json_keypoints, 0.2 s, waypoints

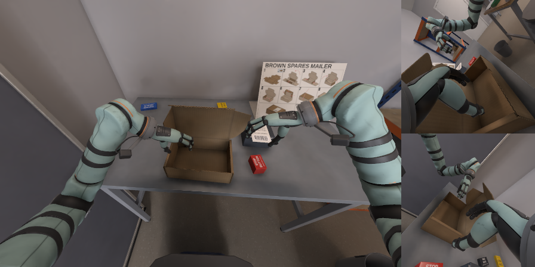R 455 -167 187, 1 27 -96, 27 93 26, 59, tips 12 3 104, 17 75 106, 4 76 105. L 455 85 129, 15 -17 -97, -10 98 -19, 61, tips 13 -3 105, 18 -76 105, 3 -76 105. Base. Head 2 35. Camera 182 2 490, 70 2 -72, 3 -100 -1
{"right": {"points": [454.3, -199.3, 302.2, 444.3, -203.6, 176.2, 465.7, -130.0, 197.1], "thumb": [12.5, 3.4, 104.3], "index": [17.4, 75.1, 105.6], "middle": [3.5, 75.6, 105.1]}, "left": {"points": [436.8, 105.0, 246.3, 450.7, 123.9, 121.9, 458.8, 45.1, 137.0], "thumb": [12.6, -2.9, 104.6], "index": [17.6, -75.9, 105.2], "middle": [3.1, -76.3, 105.2]}, "base": [0.0, 0.0, 0.000], "head": [0.030, 0.607]}

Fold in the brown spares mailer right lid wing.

{"right": {"points": [493.5, -245.4, 302.4, 472.5, -239.5, 177.9, 495.6, -167.6, 202.8], "thumb": [12.6, 3.8, 104.4], "index": [17.5, 75.2, 105.7], "middle": [3.6, 75.8, 105.1]}, "left": {"points": [448.1, 52.8, 215.6, 465.6, 84.9, 94.4, 471.6, 4.9, 100.8], "thumb": [12.7, -3.3, 104.1], "index": [17.6, -76.0, 105.1], "middle": [3.2, -76.8, 105.0]}, "base": [0.0, 0.1, 0.000], "head": [0.029, 0.606]}
